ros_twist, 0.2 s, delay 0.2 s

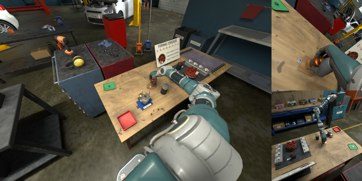R 520 -581 926, 2 -2 -100, 99 -10 2, 34, tips 15 23 124, 22 71 125, 3 74 126, -13 65 121, -28 68 110. Base. Head -38 50. Camera 114 -56 1552, 50 -39 -77, -62 -79 0

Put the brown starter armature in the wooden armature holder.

twist: {linear: {x: 0.002, y: 0.001, z: -0.019}, angular: {x: 0.00, y: 0.00, z: 0.00}}
gripper: {position: 0.019}
thumb: {thumb_x: 0.000, thumb_y: 0.000, thumb_z: 0.000}
index: {index_x: 0.000, index_y: 0.000, index_z: 0.000}
middle: {middle_x: 0.000, middle_y: 0.000, middle_z: 0.000}
ring: {ring_x: 0.000, ring_y: 0.000, ring_z: 0.000}
little: {little_x: 0.000, little_y: 0.000, little_z: 0.000}
cmd_vel: {linear: {x: 0.000, y: 0.000}, angular: {z: 0.00}}
head: {pan: 0.00, tilt: 0.00}
